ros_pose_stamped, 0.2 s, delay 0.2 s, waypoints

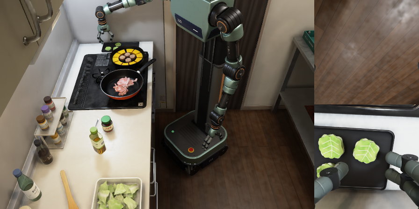R 339 -701 928, 0 0 -100, 87 -50 0, 46, tips 0 -32 145, 12 31 147, -12 31 146. L 140 316 555, 10 10 -99, -99 4 -9, 126, tips 0 75 145, 12 -74 147, -12 -74 147. Base. Camera 1020 1031 2063, -38 -59 -72, -82 58 -5
right_pose: {position: {x: 0.3386, y: -0.7007, z: 0.9275}, orientation: {x: -0.866, y: -0.500, z: -0.001, w: 0.002}}
right_gripper: {position: 0.0462}
right_thumb: {thumb_x: 0.0000, thumb_y: -0.0320, thumb_z: 0.1454}
right_index: {index_x: 0.0115, index_y: 0.0313, index_z: 0.1468}
right_middle: {middle_x: -0.0115, middle_y: 0.0315, middle_z: 0.1463}
left_pose: {position: {x: 0.1401, y: 0.3161, z: 0.5549}, orientation: {x: -0.694, y: 0.716, z: 0.000, w: 0.068}}
left_gripper: {position: 0.1261}
left_thumb: {thumb_x: 0.0000, thumb_y: 0.0751, thumb_z: 0.1455}
left_index: {index_x: 0.0115, index_y: -0.0741, index_z: 0.1465}
left_middle: {middle_x: -0.0115, middle_y: -0.0741, middle_z: 0.1465}
base: {forward: 0.0000, left: 0.0000, turn_left: 0.000}

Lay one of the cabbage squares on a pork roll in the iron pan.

right_pose: {position: {x: 0.3380, y: -0.6985, z: 0.8844}, orientation: {x: -0.869, y: -0.494, z: 0.003, w: 0.007}}
right_gripper: {position: 0.0464}
right_thumb: {thumb_x: 0.0000, thumb_y: -0.0317, thumb_z: 0.1454}
right_index: {index_x: 0.0115, index_y: 0.0310, index_z: 0.1468}
right_middle: {middle_x: -0.0115, middle_y: 0.0317, middle_z: 0.1463}
left_pose: {position: {x: 0.1403, y: 0.3159, z: 0.5548}, orientation: {x: -0.694, y: 0.716, z: -0.001, w: 0.068}}
base: {forward: -0.0003, left: 0.0006, turn_left: 0.000}
